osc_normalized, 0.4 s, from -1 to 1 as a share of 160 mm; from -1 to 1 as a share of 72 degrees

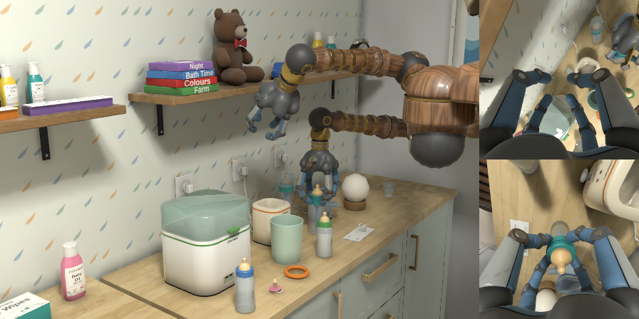R 635 56 977, 1 1 -100, 95 -31 0, 51, tips 0 -31 178, 36 -4 175, 3 40 177, -34 0 175. L 627 308 1269, 66 -10 -74, -9 -99 5, 50, tips 0 35 179, 35 0 179, 0 -35 179, -34 0 178. Base. Camera -604 1355 1561, 77 -59 -24, -61 -79 -2

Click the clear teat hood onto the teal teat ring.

[0.000, 0.001, 0.002, 0.000, -0.001, -0.554, 0.63, 0.000, 0.000, 0.000, 0.000, 0.000, 0.000, 0.000, 0.000, 0.000, 0.000, 0.000, 0.000, 0.002, 0.000, -0.001, 0.000, 0.000, 0.000, 0.48, 0.000, 0.000, 0.000, 0.000, 0.000, 0.000, 0.000, 0.000, 0.000, 0.000, 0.000, 0.000, 0.002, 0.001, 0.000]
